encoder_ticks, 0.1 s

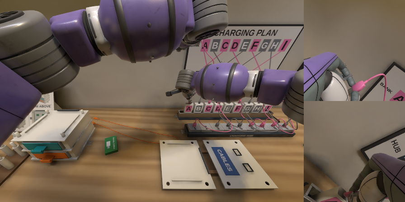R joints 132 28 -110 78 48 -73 62, 705 -210 120, 10 -43 -90, 98 -11 17, 0, tips 13 39 124, 16 53 126, 6 45 64, -10 42 57. L joints 142 3 -84 81 40 -83 151, 652 -140 398, 67 -61 -42, -67 -74 0, 4, tips 18 -33 106, 19 -59 107, 7 -45 63, -11 -43 56. Torso joints 339. Base. Head 0 33. Camera 199 0 440, 84 0 -54, 0 -100 0
3552,2366,797,2933,2595,1217,2751,0,13,39,124,16,53,126,6,45,64,-10,42,57,3663,2082,1092,2974,2501,1108,3772,4,18,-33,106,19,-59,107,7,-45,63,-11,-43,56,339,0,0,2048,2047,2420

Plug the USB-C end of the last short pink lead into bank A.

3532,2345,788,2927,2554,1172,2836,0,19,71,109,23,20,108,6,45,64,-10,42,57,3663,2080,1091,2970,2501,1110,3770,0,20,-42,102,20,-50,102,7,-45,63,-10,-43,56,339,0,0,2048,2047,2420
